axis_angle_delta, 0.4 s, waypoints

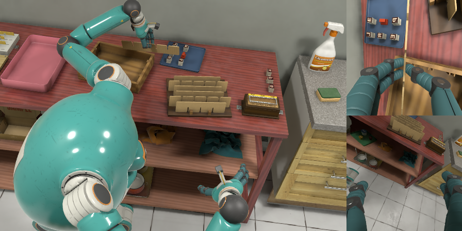R 439 -54 1027, -2 80 -60, 86 32 40, 126, tips 0 -75 146, 12 74 147, -12 74 147. L 110 675 981, 28 31 -91, -5 -94 -33, 0, tips 0 9 145, 12 -7 146, -12 -7 146. Base. Camera 282 -751 1998, -2 70 -72, 99 9 7

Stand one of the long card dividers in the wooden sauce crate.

right position: 0.0 0.0 0.0
left position: -14.7 3.5 -1.6; rotation: -0.93 0.00 -0.36 18.4; thumb: 0.0 -1.0 -0.4; index: 0.0 0.7 -0.3; middle: 0.0 0.7 -0.3
base: 0.0 0.0 0.0
